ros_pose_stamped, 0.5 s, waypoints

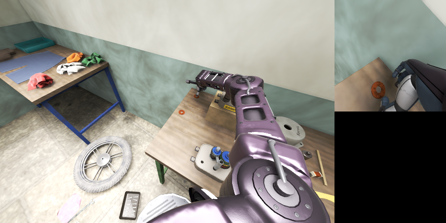R 573 -523 38, 0 1 -100, 65 -76 0, 30, tips 13 10 91, 13 69 92, 6 36 63, -8 34 55, -18 33 50. Base. Head -29 49. Camera 120 -41 561, 58 -31 -75, -48 -88 0
pose: {position: {x: 0.5728, y: -0.5231, z: 0.0381}, orientation: {x: -0.939, y: -0.345, z: -0.002, w: 0.002}}
gripper: {position: 0.0301}
thumb: {thumb_x: 0.0130, thumb_y: 0.0100, thumb_z: 0.0907}
index: {index_x: 0.0132, index_y: 0.0690, index_z: 0.0918}
middle: {middle_x: 0.0055, middle_y: 0.0365, middle_z: 0.0628}
ring: {ring_x: -0.0083, ring_y: 0.0340, ring_z: 0.0552}
little: {little_x: -0.0177, little_y: 0.0327, little_z: 0.0501}
base: {forward: 0.0000, left: 0.0000, turn_left: 0.000}
head: {pan: -0.497, tilt: 0.849}

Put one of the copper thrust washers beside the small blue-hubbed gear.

pose: {position: {x: 0.5780, y: -0.5220, z: -0.0019}, orientation: {x: -0.939, y: -0.345, z: 0.002, w: 0.000}}
thumb: {thumb_x: 0.0130, thumb_y: 0.0099, thumb_z: 0.0906}
index: {index_x: 0.0132, index_y: 0.0690, index_z: 0.0917}
middle: {middle_x: 0.0055, middle_y: 0.0365, middle_z: 0.0629}
ring: {ring_x: -0.0083, ring_y: 0.0339, ring_z: 0.0560}
little: {little_x: -0.0175, little_y: 0.0325, little_z: 0.0507}
